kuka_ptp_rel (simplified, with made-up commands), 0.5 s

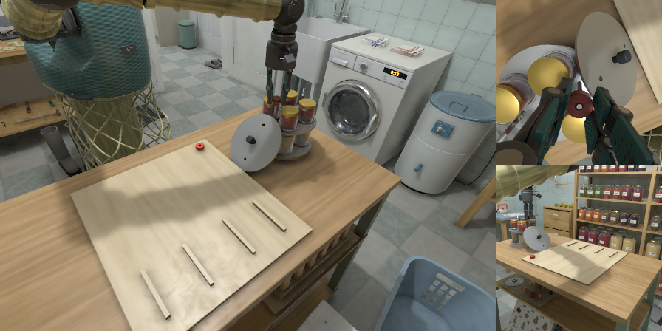R joints 110 18 70 81 111 81 -60, 833 37 210, 1 0 -100, -89 -46 -1, 26. Torso joints 632. Base. Camera 1171 -624 565, -41 64 -65, 82 57 3

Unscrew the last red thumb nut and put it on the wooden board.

PTP_REL {A1 -3.38, A2 1.02, A3 5.31, A4 -0.14, A5 -3.81, A6 3.30, A7 -56.39}
GRIP(20.3)
